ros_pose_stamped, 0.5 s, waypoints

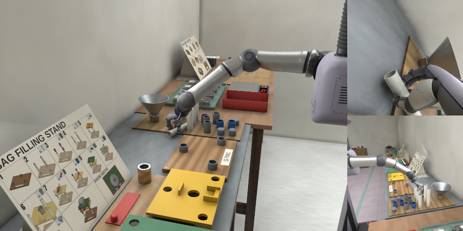R 658 -173 15, -10 -23 -97, 91 -40 0, 20, tips 13 22 104, 20 53 105, 5 55 105, -8 34 53. Base. Camera 262 1096 617, 28 -89 -37, -95 -30 -1
pose: {position: {x: 0.6576, y: -0.1730, z: 0.0151}, orientation: {x: 0.831, y: 0.541, z: -0.108, w: 0.071}}
gripper: {position: 0.0199}
thumb: {thumb_x: 0.0126, thumb_y: 0.0216, thumb_z: 0.1041}
index: {index_x: 0.0201, index_y: 0.0535, index_z: 0.1052}
middle: {middle_x: 0.0052, middle_y: 0.0547, middle_z: 0.1046}
ring: {ring_x: -0.0082, ring_y: 0.0341, ring_z: 0.0529}
base: {forward: 0.0000, left: 0.0000, turn_left: 0.000}

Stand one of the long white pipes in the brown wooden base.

pose: {position: {x: 0.6636, y: -0.1582, z: 0.0360}, orientation: {x: 0.834, y: 0.543, z: -0.077, w: 0.052}}
gripper: {position: 0.0051}
thumb: {thumb_x: 0.0146, thumb_y: 0.0407, thumb_z: 0.0987}
index: {index_x: 0.0189, index_y: 0.0443, index_z: 0.1024}
middle: {middle_x: 0.0045, middle_y: 0.0464, middle_z: 0.1013}
ring: {ring_x: -0.0081, ring_y: 0.0341, ring_z: 0.0494}
base: {forward: 0.0001, left: 0.0004, turn_left: 0.000}
